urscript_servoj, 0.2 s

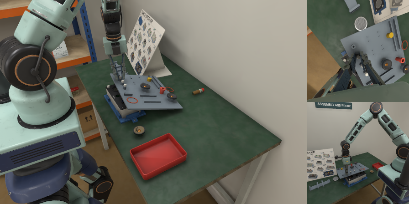R joints -17 44 40 113 -45 40 6, 326 339 113, 0 0 -100, 98 -19 0, 18. Torso joints 414. Base. Camera 119 -537 635, 31 72 -62, 91 -42 -3
servoj([-0.2975, 0.7742, 0.6957, 1.9682, -0.7834, 0.6899, 0.1079])
rq_move(222)
set_torso([0.414])
set_base([0.000, 0.000, 0.0000])

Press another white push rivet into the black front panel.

servoj([-0.2994, 0.7762, 0.6931, 1.9669, -0.7829, 0.6917, 0.1109])
rq_move(204)
set_base([0.000, 0.000, -0.0001])
